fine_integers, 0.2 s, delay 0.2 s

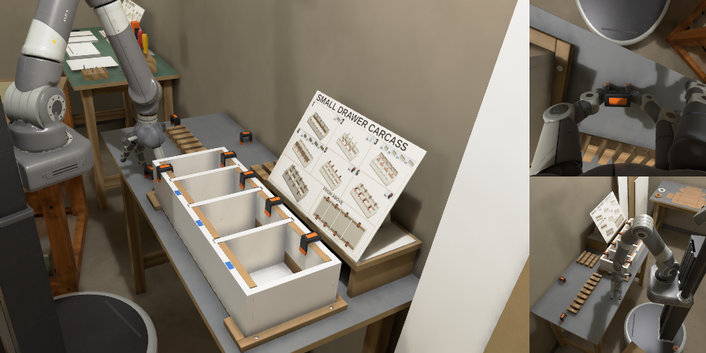R 381 -10 42, 0 2 -100, -5 100 2, 37, tips 0 -31 175, 30 114 166, 0 29 177, -30 113 166. Base. Camera -378 -1221 835, 64 58 -50, 69 -72 5
38051,-951,4194,743,-31386,-368,3689,0,-3144,17484,3034,11357,16569,0,2875,17729,-3034,11346,16616,0,0,0

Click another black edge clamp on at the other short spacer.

37779,-1813,11900,-166,-31463,-400,2211,0,-342,16458,3034,10072,17403,0,-1254,15830,-3034,10282,17273,-7,0,-2
